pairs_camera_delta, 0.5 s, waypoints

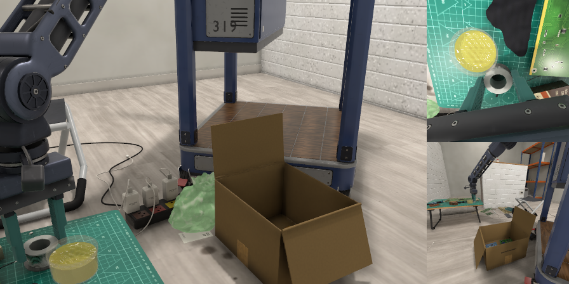R -248 145 581, 4 95 32, -71 26 -66, 48. Camera 633, -1 -94 -35

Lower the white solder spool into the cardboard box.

position x=-3 y=-46 z=-13 rotation rx=-0.1 ry=+0.0 rz=+0.0 grip=-10
